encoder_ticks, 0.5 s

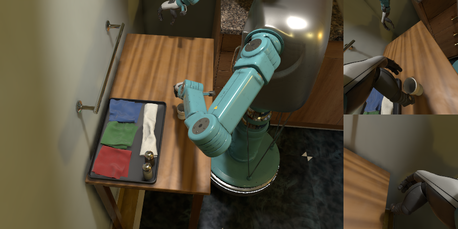R joints 99 46 -125 104 27 -52 101, 567 -258 122, 14 -2 -99, 98 -12 14, 45, tips 15 16 124, 21 77 125, 4 77 125. L joints 58 77 -92 138 34 -37 29, 315 210 100, 0 0 -100, -65 76 0, 77, tips 15 -1 124, 22 -92 125, 4 -93 125. Torso joints 304. Base. Camera 83 983 1107, 20 -56 -81, -94 -34 0
3176,2575,629,3230,2350,1460,3194,45,15,16,124,21,77,125,4,77,125,2713,2927,997,3619,2439,1633,2383,77,15,-1,124,22,-92,125,4,-93,125,304,0,0,2048

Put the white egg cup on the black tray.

3176,2575,629,3230,2350,1460,3194,45,16,16,124,21,76,125,4,76,125,2704,2917,995,3610,2430,1636,2382,77,15,-2,124,21,-92,125,4,-93,125,304,0,0,2048
